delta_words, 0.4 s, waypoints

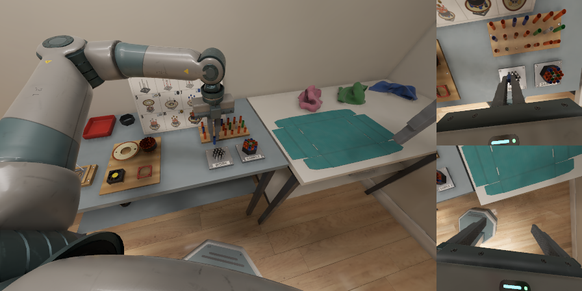R 499 247 226, 0 100 0, 98 0 -19, 128. L -16 408 402, 0 100 1, 97 0 23, 11. Base. Head 11 49. Camera 511, 0 75 66, 100 0 0

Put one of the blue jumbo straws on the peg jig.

R right 0 tipaway 0 L down 3 near 3 tipaway 0 close 3 B500500500
